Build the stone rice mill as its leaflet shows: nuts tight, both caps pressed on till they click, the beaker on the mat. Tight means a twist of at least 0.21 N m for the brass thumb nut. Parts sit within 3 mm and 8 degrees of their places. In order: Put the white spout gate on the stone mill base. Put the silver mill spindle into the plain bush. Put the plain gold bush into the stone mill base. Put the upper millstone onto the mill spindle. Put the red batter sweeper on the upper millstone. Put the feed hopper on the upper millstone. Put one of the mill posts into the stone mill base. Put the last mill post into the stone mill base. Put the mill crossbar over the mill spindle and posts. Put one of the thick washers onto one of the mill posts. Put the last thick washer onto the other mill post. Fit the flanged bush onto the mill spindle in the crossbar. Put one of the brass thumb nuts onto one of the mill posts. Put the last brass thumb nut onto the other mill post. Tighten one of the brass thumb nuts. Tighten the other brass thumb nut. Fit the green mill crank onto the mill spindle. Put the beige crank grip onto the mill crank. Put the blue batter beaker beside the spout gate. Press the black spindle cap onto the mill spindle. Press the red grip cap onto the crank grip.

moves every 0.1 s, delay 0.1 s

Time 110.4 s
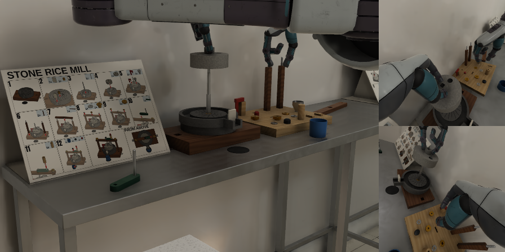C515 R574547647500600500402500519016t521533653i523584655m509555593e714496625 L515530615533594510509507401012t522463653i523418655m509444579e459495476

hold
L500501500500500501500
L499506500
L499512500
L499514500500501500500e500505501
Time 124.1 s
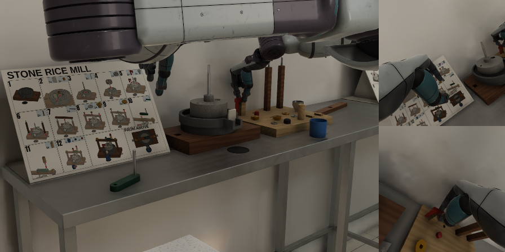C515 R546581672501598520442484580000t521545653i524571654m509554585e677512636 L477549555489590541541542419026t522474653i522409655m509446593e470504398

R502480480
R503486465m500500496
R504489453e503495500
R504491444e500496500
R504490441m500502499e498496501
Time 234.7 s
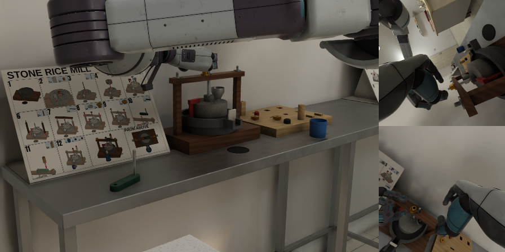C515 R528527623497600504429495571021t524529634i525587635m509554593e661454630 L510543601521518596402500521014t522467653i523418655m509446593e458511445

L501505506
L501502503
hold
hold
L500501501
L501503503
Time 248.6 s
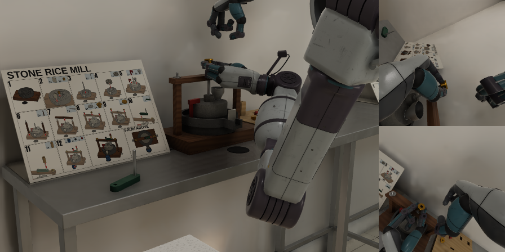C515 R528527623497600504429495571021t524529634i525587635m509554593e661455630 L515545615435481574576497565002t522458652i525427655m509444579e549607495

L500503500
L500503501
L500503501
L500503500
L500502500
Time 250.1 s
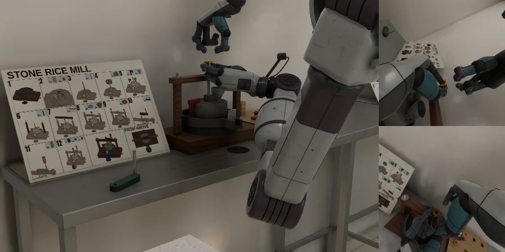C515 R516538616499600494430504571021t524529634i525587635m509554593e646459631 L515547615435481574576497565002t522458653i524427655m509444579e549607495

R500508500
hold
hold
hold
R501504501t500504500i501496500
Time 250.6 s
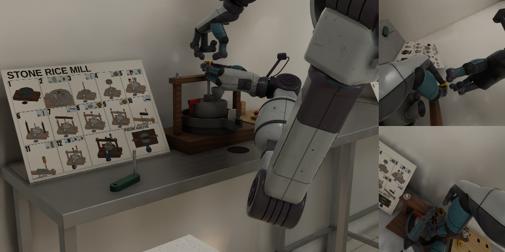C515 R515542615498600493429504571021t524529634i525587635m509554593e645461631 L515547615435480574576497565002t522458653i524427655m509444579e549607495

R501507501t500505500i501495500
R501508501i501495500
R500505501i501495500
Ri500495500
Rt500501500i500495500
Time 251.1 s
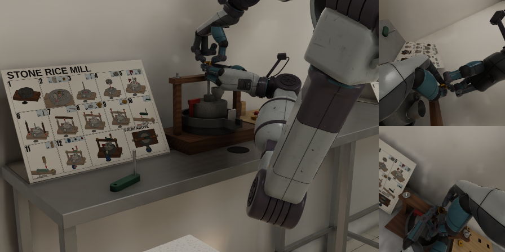C515 R515545616498600493429504571013t524534634i526581635m509554593e645463632 L515547615435481574576497565002t522458653i524427655m509444579e549607495

Rt500503500i500495500
Rt500504500i501495500
Ri500500499
Rt500501499i500498499
Rt500502498i500497498m500500497
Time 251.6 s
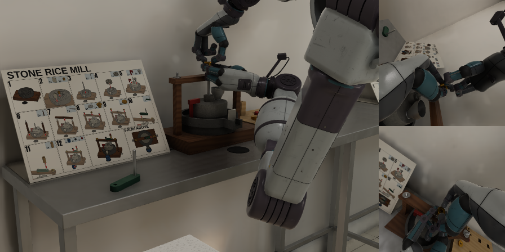C515 R515545616498600493429504571009t524536634i526577636m509554593e645463632 L515547615435481574576497565002t522458652i524427655m509444579e549607495

Rm500499496
Rt500503499i501495499
Rm500500496
Rt501504499m500500496
Rm500500496
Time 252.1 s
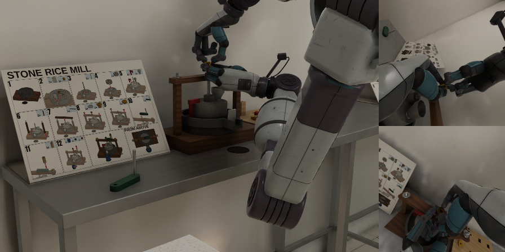C515 R515545616498600493429504571008t524536633i527576636m509553588e645463632 L515547615435481574576497565002t521458652i524427655m509444579e549607495

Rm500500496
Lt501496499i501505498
Rm500500496 Lt500501500i500501500
Li500499500
Rm500501497 Lt500501500
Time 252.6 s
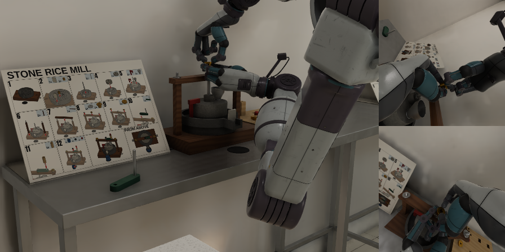C515 R515545616498600493429504571008t525536634i527575636m509554582e645463632 L515547615435480574576497565003t521459653i524426655m509444579e549607495

Lt500501500i500499500
Lt500501500i500499500
Rm500502499 Lt500505500i499495500m500500501
Lt501508500i499490499m500499504
Lt500507500i499491499m500501508
Li499496500m500501505
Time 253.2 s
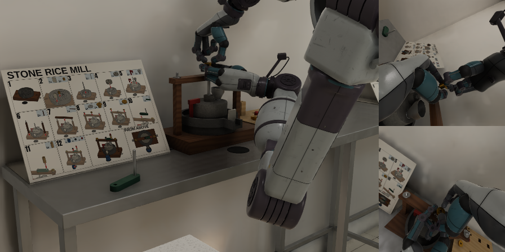C515 R515545616498600493429504571010t525536634i527575636m509556579e645463632 L515547615435480574576497565013t521465653i523419655m509444581e549607495

Lt500500501m500502508
Li500501500m500501506
Lm500500506
L500500499
L501500499
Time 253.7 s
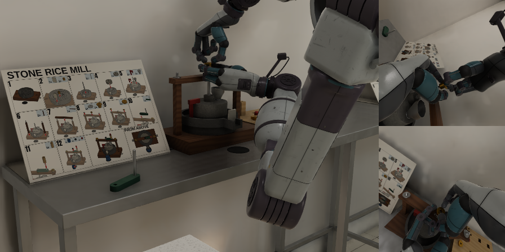C515 R515545616498600493429504571010t525536634i527575636m509556579e645463632 L515547615435480574576497565015t521467654i523417655m509446592e549607495

L502501498
L505502495
L510503489
L515504483e505507486
L519506478e505508483
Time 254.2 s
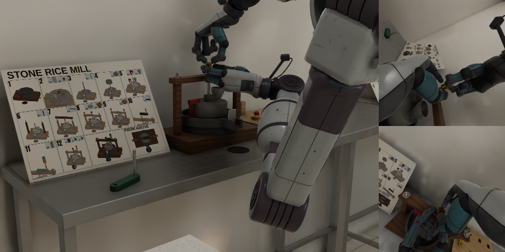C515 R515545616498600493429504571010t525536634i527575636m509556579e645463632 L518547612436481574576497565015t521466654i523417655m509445592e550608493

L517505479
L514505484
L509502491501500500500
L504502496
hold
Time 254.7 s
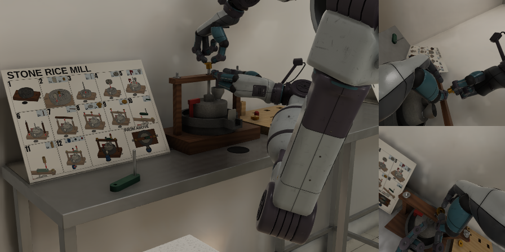C515 R515545616498600493429504571010t525536634i527575636m509556579e645463632 L525550604436480574576497565015t521466654i523417655m509445592e553611486

hold
R500500499501500500500 L499498497501502504500
R500500499502500500500 L499497494501505507500
R499500499503500500500 L497496490502508511500
R499500499504500500500 L496494488503510514500
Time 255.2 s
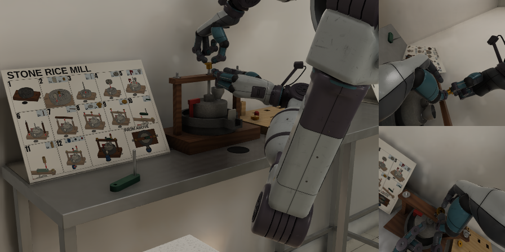C515 R515545616498600495429503571010t525536634i527575636m509556579e645463632 L525549603440476576578501562015t521466654i523417655m509445592e550611483

R500500499504500501500 L495494486503511516500e453493464
R500500499504500501500 L495493486502512516500e450489463
R500501500504500500500 L494493486501513516500
R500501500504500500500 L493493486501513516500
R500500499503500500500 L492493486500513517500
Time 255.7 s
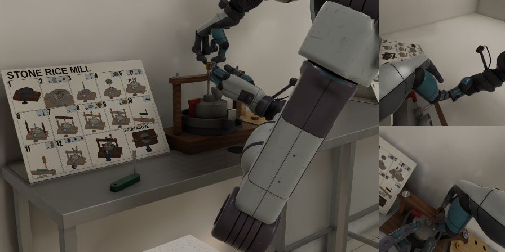C515 R515545616497600501429497571010t525536634i527575636m509556579e643462631 L523544596465460585586522546015t521466654i523417655m509445592e529608466

R500500499502500500500 L492492486499513517500
L491492486498512516500
R500500500 L491492486497512516500
L490493487496512516500e453462466
L490492486495513516500e453458466
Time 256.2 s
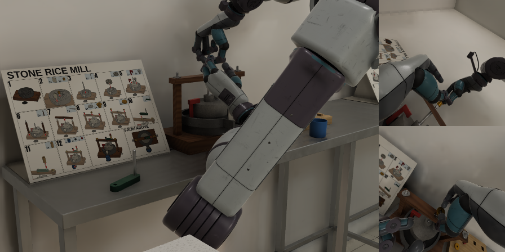C515 R515545616497600504429495571010t525536634i527575636m509556579e643462631 L521540590495458590584547527015t521466654i523417655m509445592e506595448

Re499497499 L489492486494512515500e457456467
L489493487493512515500
L489491487492511516500
L489492487491511516500
L489492487490510515500
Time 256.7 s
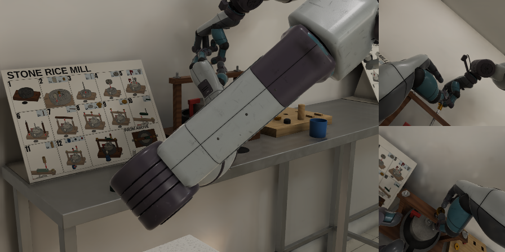C515 R515545616497600504429495571010t525536634i527575636m509556579e643461631 L517537583523471593572570504015t521466654i523417655m509445592e486574432

L488492487490510515500
L489493487489509515500
L489493487488508514500
L489493487487507514500
L488493488487507514500
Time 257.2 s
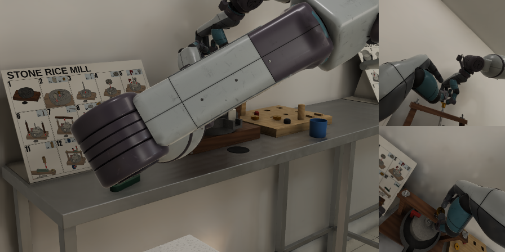C515 R515545616497600504429495571010t525536634i527575636m509556579e643461631 L513535577541497591551583480015t521466654i523417655m509445592e474550417

L488493488486506514500
L487493488485504513500
L488494488484503513500
L488494488484502513500
L488495489484501513500
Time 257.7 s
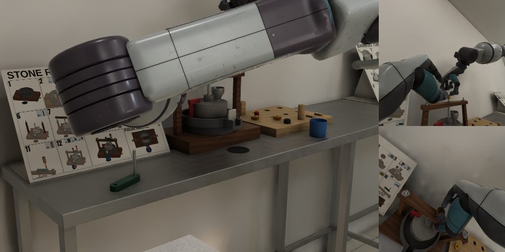C515 R515545616497600504429495571010t525536634i527575636m509556579e643461631 L507533571546529584529584455015t521466654i523417655m509445592e470528405

L487496489484499512500
L489497490485498510500
L491497490487498509500
L492498492489498508500
L492499494491498506500
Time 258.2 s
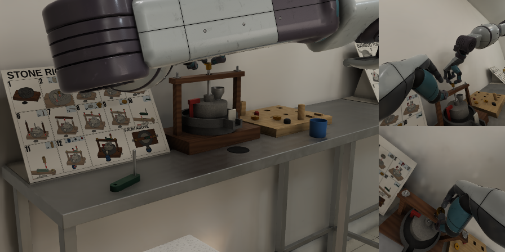C515 R515545616497600504429495571010t525536634i527575636m509556579e643461631 L502533566537555575516576437015t521466654i523417655m509445592e471513397

L494500495492498504500
L495500496493498504500
L496499496494498504500
L496499496494498504500
L493500493491496505500
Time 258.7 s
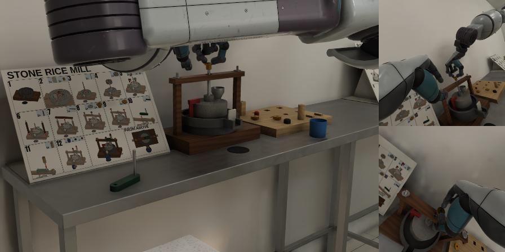C515 R515545616497600504429495571010t525536634i527575636m509556579e643461631 L498533563528568568513567427015t521466654i523417655m509445592e472505395

L490501491488493507500
L488502489485491509500
L486502488485489509500
L486502488486489508500
L486503489488488507500
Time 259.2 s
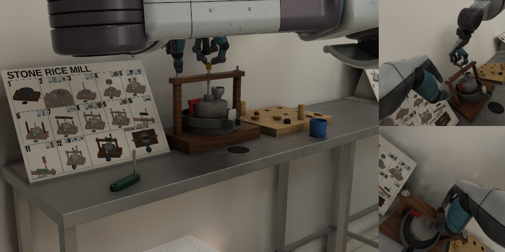C515 R515545616497600504429495571010t525536634i527575636m509556579e643461631 L491535557510584554517552416015t521466654i523417655m509445592e473502393

L489503492490490506500
L492501494493492505500
L496500497496496503500
L499500499
hold
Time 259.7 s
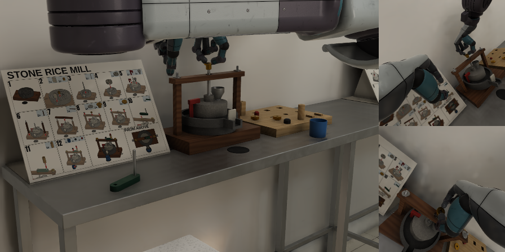C515 R515545616497600504429495571010t525536634i527575636m509556579e643461631 L487536554497590543524543413015t521466654i523417655m509445592e472501393

L500500500
hold
R500501500501500501500
R500503500503500502500i501495497
R501505500504500503500
R501506500
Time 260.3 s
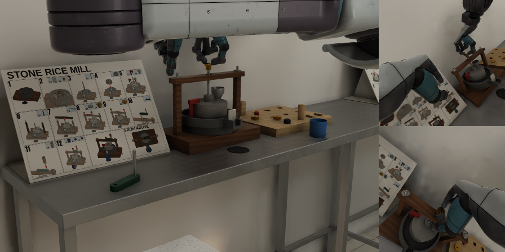C515 R515546616496600506429493570010t525536634i527575636m509556579e643461631 L487536554497590543524543413015t521466654i523417655m509445592e472501394

R501507500
R500507500
R500507500
R500507500
R500506500
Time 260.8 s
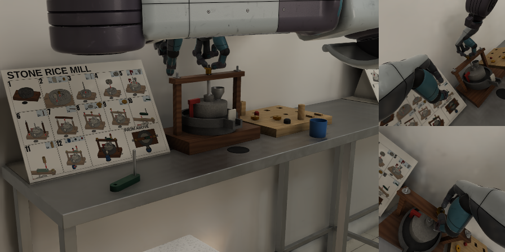C515 R515549616494600508430491570010t525536634i527575635m509556579e643464632 L487536554497590543524543413015t521466654i523417655m509445592e472501394

R500506500e498501500
R500506501e499500500
R499507500
R499507500
R500505500
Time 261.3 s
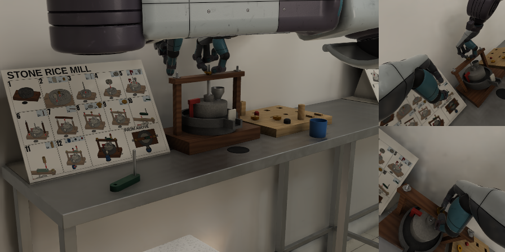C515 R515552616494600507430491570010t525536634i527575635m509556579e642465632 L487536553497590543524543413015t521466654i523417655m509445592e472501394

R500503501
hold
R500502500
hold
hold
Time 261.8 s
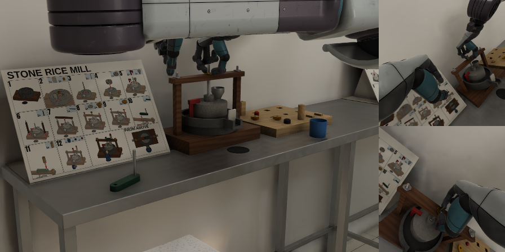C515 R516553616494600507430491570010t525536633i527576636m509556579e642465632 L487536553497590543524543413015t521466654i523417655m509445592e472501394

Ri500496498
R500500500t500502499i500498499
Rt500499500i501500500
Ri500501500
Rt500498500
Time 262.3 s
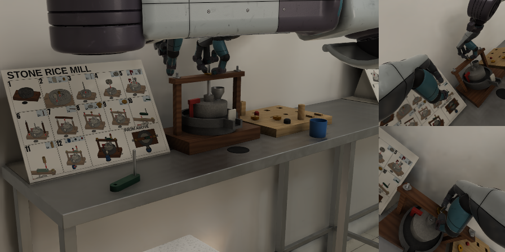C515 R516553616494600507430491570010t525536633i527576636m509556579e642466632 L487536554497590543524543413015t521466654i523417655m509445592e472501394

R500499500i499502500
Rt500496500i499506500m500499506
Rt500494501i499509500m500500507
Rt500493501i499509500m500500507
Rt499497500m500500507
Rm500499506
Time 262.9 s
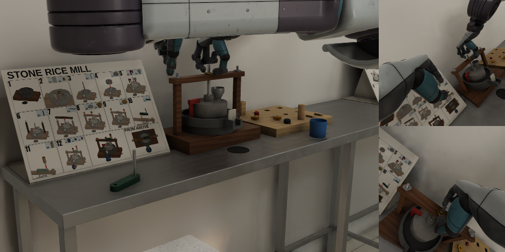C515 R516553616494600508430491570021t525529634i525585636m509556585e642465632 L487536554497590543524543413015t521466654i523417655m509445592e472501394

Rm500499505 Lm499500501
Rm500499503 Lt500507501i501491502m499500509
Rt500501500 Lt499523502i503476503m498494530
Lt500535501i506463501m498464554
Lt501537498i506467498m501433552
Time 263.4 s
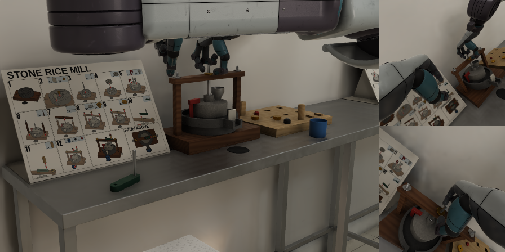C515 R516553616494600508430491570022t524528633i525587636m509554592e642465632 L487536554497590543524543413026t521473655i524407657m507446603e472501394

Lt501528496i506477496m504439533
Li505489497m501462508
Lm501481499
hold
hold
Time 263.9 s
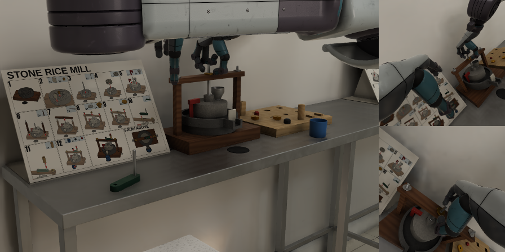C515 R516553616494600508430491570021t524529634i525587636m509554593e642465632 L487536554497590543524543413118t522513652i533373654m510377655e472501394

hold
R500492500t501499500i500501500
R500483500t500496500i499505500
R500474500t499492505i498508504e505485496
R500473500t497492506i498508506e504483495
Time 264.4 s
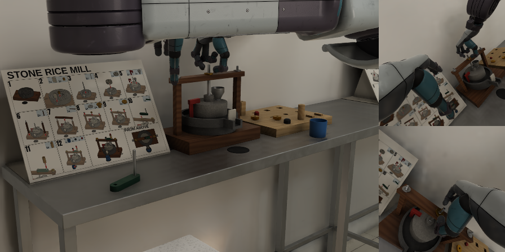C515 R515550616494600508429490570023t524528634i525588636m509554593e643464632 L486536554497590543524543413119t522514652i533373655m510370654e472501394

R500477500
R500484500t498498503i499502503
R500493500t500499502
hold
hold
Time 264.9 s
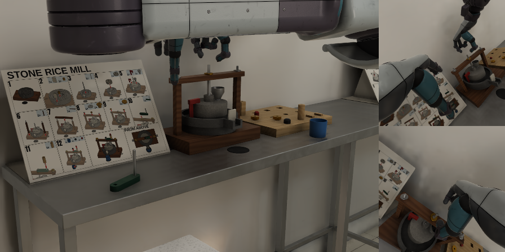C515 R515540616494600508430491570035t521520640i523597642m509554593e644459630 L487536553497590543524543413119t522514652i533373655m510370654e472501394

Rt501500500
hold
Rt501499500i500501501m500500501
Rt501494505i501508507m499501511
Rt501483511i503520512m498515539
Rt499474511i505527510m499541556
Rt497474506i507523504m501565548
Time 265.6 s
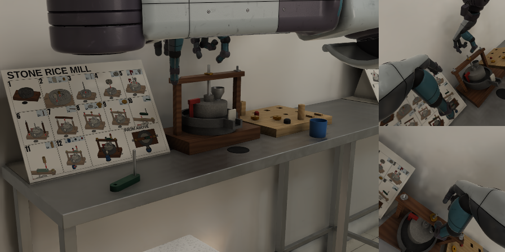C515 R515540616494600508430491570047t524513646i523606650m508555607e644459630 L487536554497590543524543413119t522514652i533373655m510370654e472501394

Rt499484501i508511500m502560525
Rt499492499i506504499m502539505
Rm501517499
hold
Rm500503500
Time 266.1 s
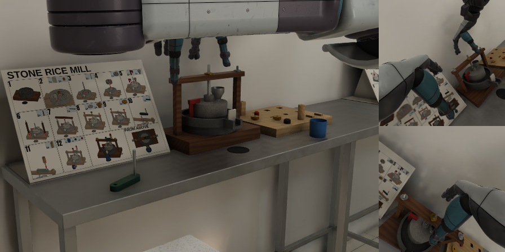C515 R515540616494600508430491570119t522487652i533627655m509628655e644459630 L487536554497590543524543413119t522514652i533373655m510370654e472501394

hold
R504503504500499500500t500503501i501499500m500495500 Lt500492501i500502500m499504500
R511510510500496500500t500506501i501496499m500491500 L500501500t500489501i500506500m499508500
R520519518499493499500t500510501i500493499m500488500e528513507 Lt500486501i501508500m500511500
R528526526499491499500t500511500i500494498m500489500e538517508 Lt499488500i501507499m500511500
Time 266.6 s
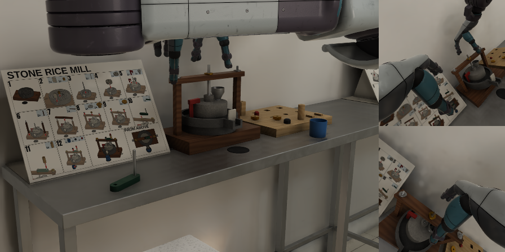C515 R518543618494600508427491568111t522491653i534621656m509624654e647460631 L486536553497590543524543413107t522505653i533379656m509376654e472501394

R534531531499489500500t500511500i500493499m500489500e545519507 Lt499489500i501507499m500511500
R536533532499488500500t500511500i500492500m500489500 Lt500489500i500508499m500511500e499495500
R536533532499488499500t500511500i500490500m500489500 Lt500489500i500510500m500511500
R536533532499488499500t500511500i500489500m500489500 Lt500488500i500510500m500511500
R536534533499488499500t500511500i500489500m500489500 Lt500489500i500511500m500511500
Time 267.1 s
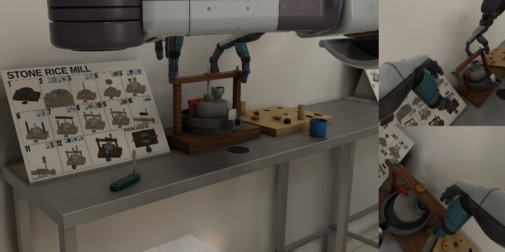C515 R534558633495600505415493552079t522508653i533608654m509607654e667469634 L487536554497590544524543413075t521488653i534392655m509393654e472500393

R536534533499488500500t500511500i500489500m500489500e537516498 Lt500490500i500511500m500511500
R535532532499488500500t500511500i500489500m500488500e535521498 Lt500492500i500511500m500511500
R535531531499489500500t500510500i500489500m500494500e533524497 Lt500492500i500511500m500511500e500501500
R531530528499490499500t500509500i500495500m500495500e527520497 Lt500503500i500501500m500500501
R525529522499491499500t500502500i500496500m500497500e517516499 Lt500498500i500502500m500501500
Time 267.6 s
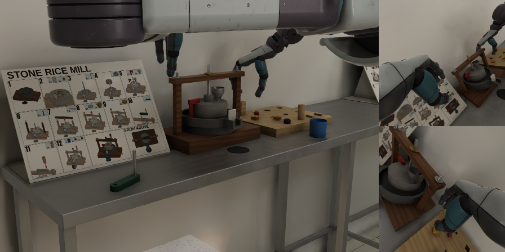C515 R552574649495600503406494534047t522523653i533591654m509591654e686480634 L487536554497590543524543413044t521474653i534409655m509410654e472499393

R515522515500493500500t500502500i500498500e511519499 Lt500501500i500502500m500501500
R507527506500494499500t500499500i500499500m500499500e505520501 Lt500496500i500505500m500506500
R503529501t500505499i500497499m500498499 Lt500495500i500505500m500505500
R499522501500498500500t500502500i500499500m500499500 Lt500497500i500501500m500501500
R500517500t500502500m500499500 Lt500493499i499503499m500502499
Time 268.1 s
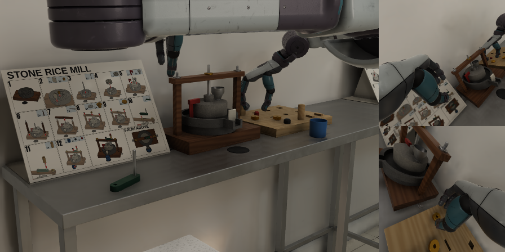C515 R557587654496600502403496524040t522527653i533588654m509588654e690489634 L487536554497590543524543413039t521472653i534412655m509413655e472500393

R500509500t500499501i500501501m500501501 Lt500499500i500501500m500501500
R500504500 Lt500498500i500502500m500502500
Lt500502500i500500501m500500501
R500502500 Lt500501500
Lm500499500
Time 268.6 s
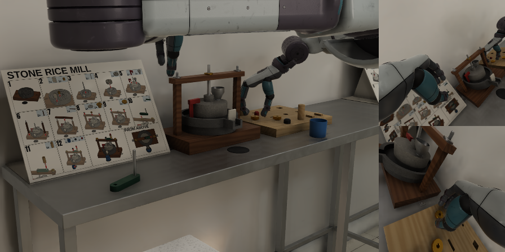C515 R557591654496600502403495524041t521527654i533588655m509589655e689492634 L487536554497590543524543413035t521470653i534414655m509414655e472500394

hold
hold
R501504501t500503500i500497500m500498500
R501509501t500507500i500494500m500494500
R501511501
R500507500t500506500i500494500m500494500
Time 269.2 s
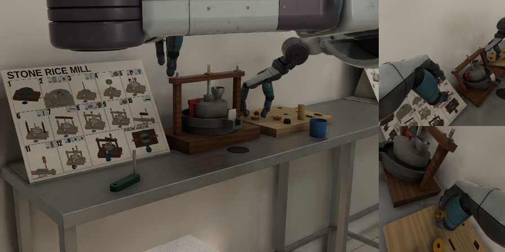C515 R557593654496600501403495524036t522530654i533586655m509587655e689492634 L487536553497590543524543413036t521470653i533414655m509413655e472500394

R500503500t500505500i500494500m500494500
Rt500505500i500494500m500494500
Rt500506500i500494500m500494500
Rt500502499i500499499m500494499
Rt500505498i500497499m500499499
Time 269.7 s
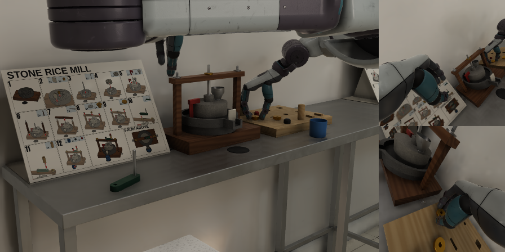C515 R558594654496600501403496524023t521534654i534578655m509578655e689493634 L487536553497590543524543413036t521470653i533414655m509413655e472500394

Rt501510497i499496498m500498498
Rt501515497i499494499m500497498
Rt501516496i499493498m500495498
hold
Rt501514497
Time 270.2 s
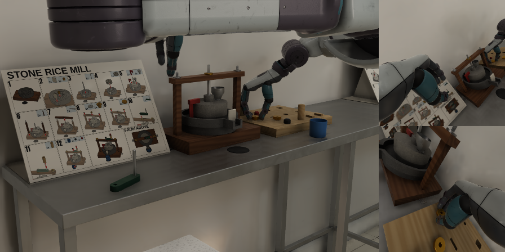C515 R558594654496600501403496524020t521536653i534577655m509577654e689493634 L487536553497590543524543413036t521470653i533414655m509413655e472500394

hold
hold
R500490500
R500477500e506489498
R499458500e510479496
